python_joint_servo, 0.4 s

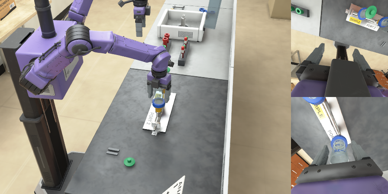R joints 137 3 25 80 -1 -74 157, 567 -115 151, 0 0 -100, 95 -32 0, 72. L joints 159 26 45 93 1 -108 76, 450 150 350, 0 0 -100, 0 -100 0, 94. Torso joints 780. Base. Camera 672 -1215 1016, -12 78 -62, 99 14 -2
right.servo_j([2.392, 0.049, 0.443, 1.391, -0.019, -1.290, 2.743])
right.gripper.move(0.072)
left.servo_j([2.775, 0.462, 0.779, 1.632, 0.026, -1.891, 1.320])
left.gripper.move(0.094)
torso.move(0.780)
base.move(0.000, 0.000, 0.000)

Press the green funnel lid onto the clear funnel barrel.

right.servo_j([2.493, 0.068, 0.453, 1.342, 0.082, -1.469, 2.745])
left.servo_j([2.774, 0.461, 0.779, 1.629, 0.027, -1.893, 1.320])
